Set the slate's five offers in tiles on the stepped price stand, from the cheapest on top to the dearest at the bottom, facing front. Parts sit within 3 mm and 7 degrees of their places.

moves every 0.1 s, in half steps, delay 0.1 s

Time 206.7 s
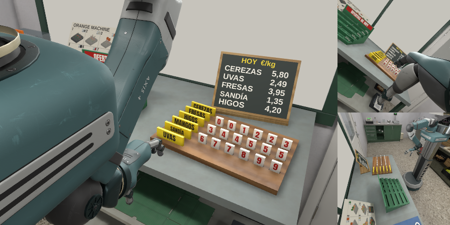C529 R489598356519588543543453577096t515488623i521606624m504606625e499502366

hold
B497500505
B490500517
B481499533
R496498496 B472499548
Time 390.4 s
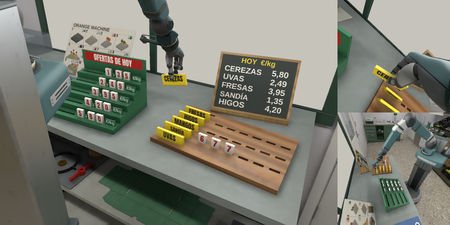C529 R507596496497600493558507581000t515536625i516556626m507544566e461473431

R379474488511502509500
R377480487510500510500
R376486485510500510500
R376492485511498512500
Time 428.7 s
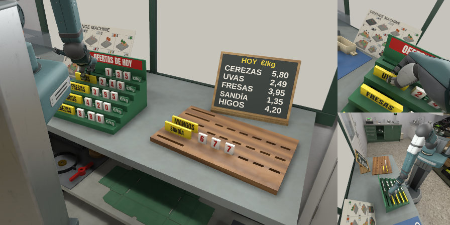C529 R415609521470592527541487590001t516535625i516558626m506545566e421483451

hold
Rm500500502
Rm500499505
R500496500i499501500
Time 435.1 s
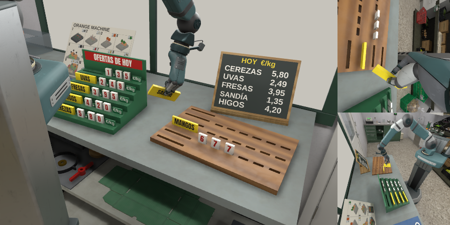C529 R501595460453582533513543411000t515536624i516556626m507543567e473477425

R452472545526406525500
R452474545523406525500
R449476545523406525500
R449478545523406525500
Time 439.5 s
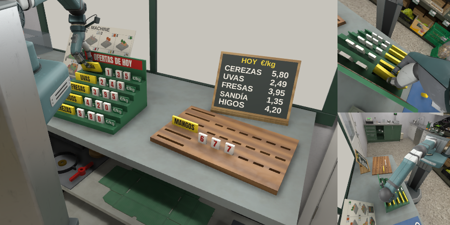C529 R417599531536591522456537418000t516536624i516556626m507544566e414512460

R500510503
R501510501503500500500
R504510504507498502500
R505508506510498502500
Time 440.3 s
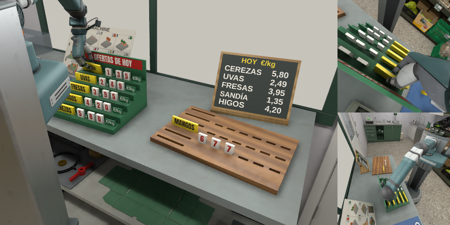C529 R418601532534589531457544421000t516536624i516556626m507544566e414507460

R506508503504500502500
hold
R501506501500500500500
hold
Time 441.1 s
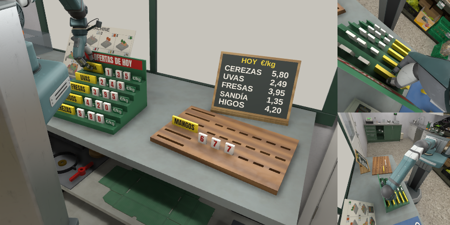C529 R419602532534588534457546422000t515535625i516555626m507544566e415505459

R501488499494498500500
R497484494492498500500
R495482491492496500500
R490480490492496500500
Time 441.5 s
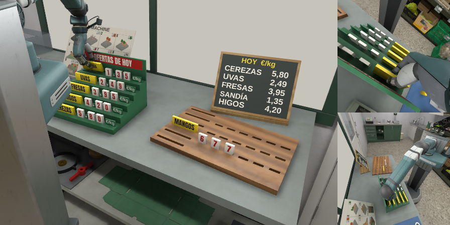C529 R419599531533590530458542419000t515535625i516555626m507544566e415506459

R492480488494498500500
R496486493497498500500
R499494496
hold
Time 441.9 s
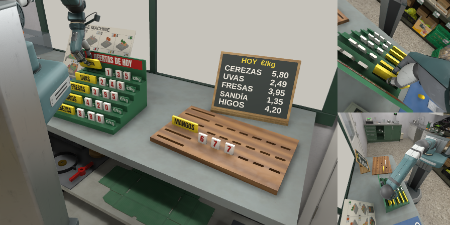C529 R417596530532591527460539417000t515535625i516555626m507544566e414504459

hold
R499504499494508497500
R497510497492514494500
R500514500493512496500
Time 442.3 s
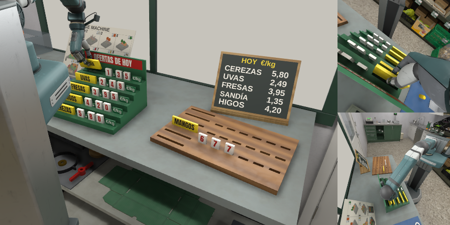C529 R417596529535591524457538418000t515535625i516555626m507544566e414506459

R501512504499504499500
R504512504
R503512503
R501512501
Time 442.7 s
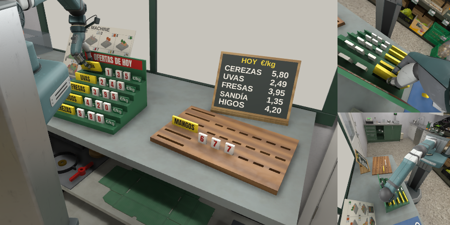C529 R417599530536591521455537419000t515535625i516555626m507544566e414512460

R500508503
R500506503
R501508501
R501512504
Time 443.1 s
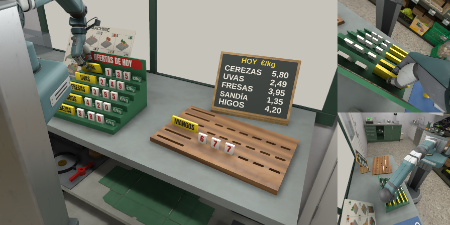C529 R418601530536591521455537419000t515535625i516555626m507544566e414514461

R500512506
R501510504
R503506506503500500500
R503504506
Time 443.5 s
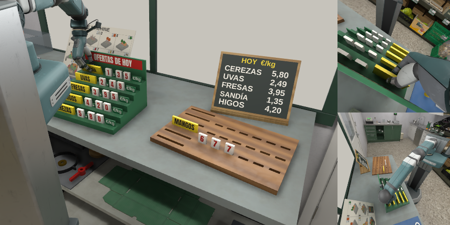C529 R418604531536591521455537419000t515535625i516555626m507544566e414518461

R503506506504498502500
R504506504
R506504503
hold
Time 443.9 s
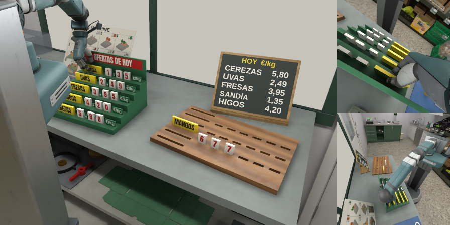C529 R419604532536590524456539419000t515535625i516556626m507544566e414518461

hold
hold
R501500501
hold
hold
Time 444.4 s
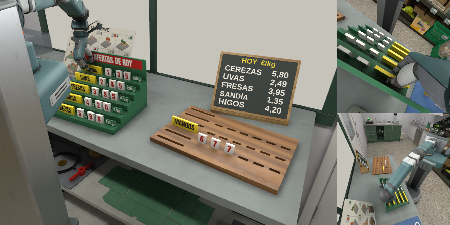C529 R419604532536590524456538419000t515535625i516556626m507544566e415518461

hold
Rt501504499i501496499
Rt500501500i500499500
Rt500498500i500502500
Rt500496500i499503500
Rt500492499i499508499m500500501
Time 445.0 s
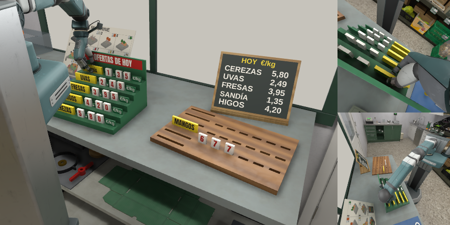C529 R419604532536590524456539419002t514534625i516558627m507544566e415518461

Ri499509498m500500502
Rt500497499i499509498m500501504
Ri499507499
R500494500t501500500i500507500m499499506
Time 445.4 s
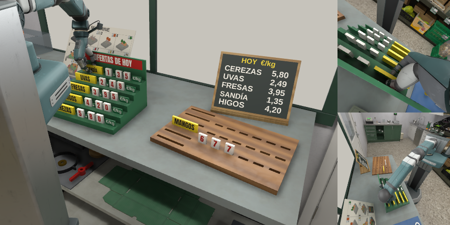C529 R419604532536590524456539419010t515530624i515564624m507544568e415518461

R500480500t501504499i501499500m499499503
R499462496503502500500i501496500m500499501
R493442484507504499500t500499500i500497500m500499500
R488434470513506499500t499494501i499502501m500500501
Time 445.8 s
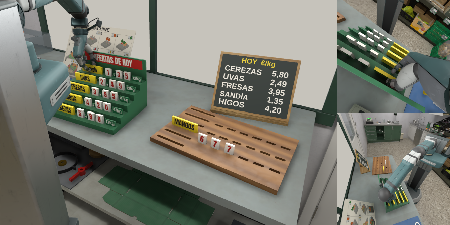C529 R419600532536590525455540420008t516532623i516566624m506544573e415512460

R483444453521508499500t499492501i499504501m500500502
R479456440530512499500t500494501
R475464430534516501500
R470472416540518504500
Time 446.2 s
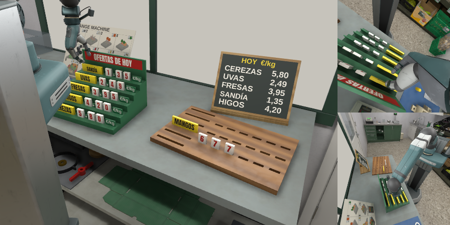C529 R415588524538585537451552430015t515526624i515569625m506543574e413483451

R465478401546522508500t500499500
R459486390553524513500
R457494384556522519500
R459502390552520523500
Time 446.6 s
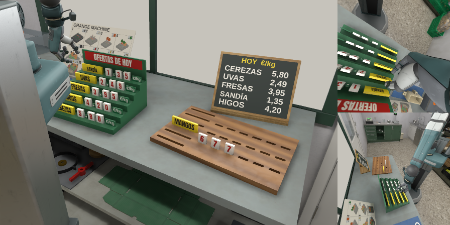C529 R407582501542568561436569466017t515525624i515569625m506543574e410454426

R464510407543516525500
R471516431531510521500
R480518456519504515500
R489514477511502509500
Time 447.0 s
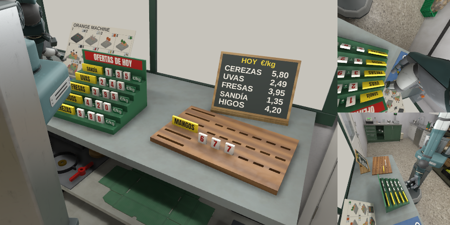C529 R400583485539555574424565492017t515524624i515569625m506543574e408451421

R495506491
hold
hold
hold
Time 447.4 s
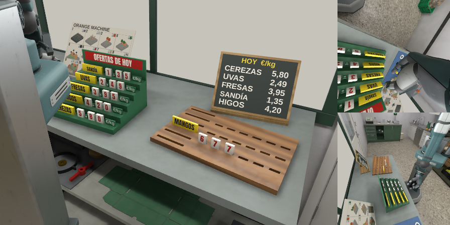C529 R399585482538553576422562496017t515524624i515569625m506543574e406452422

hold
hold
hold
hold
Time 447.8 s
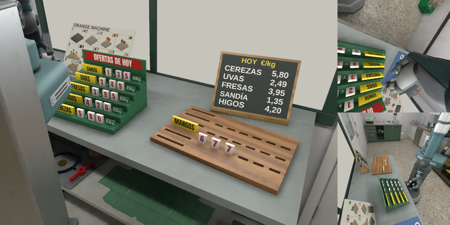C529 R399585482538553576422562496017t515524624i515569625m506543574e406452422

hold
hold
hold
hold
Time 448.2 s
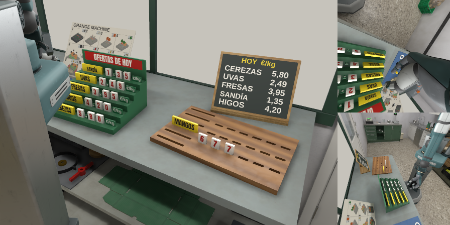C529 R399585482538553576422562496017t515524624i515569625m506543574e406452422

done
